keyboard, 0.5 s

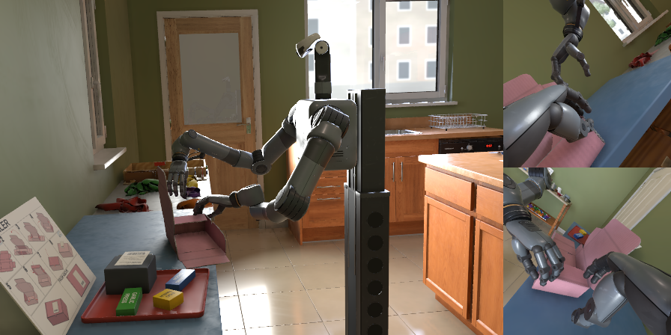R -295 401 1897, 0 98 -20, -7 -20 -98, 61, tips 16 8 123, 27 85 125, 6 85 125, -16 85 121. L -194 493 1851, -56 82 14, 79 58 -22, 17, tips 20 -48 120, 26 -79 125, 6 -85 125, -16 -87 121. Base. Camera 1351, -1 16 99, 100 4 0

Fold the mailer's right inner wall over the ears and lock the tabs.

R> d4 f26 s35 k2 q19 x1 L> x15
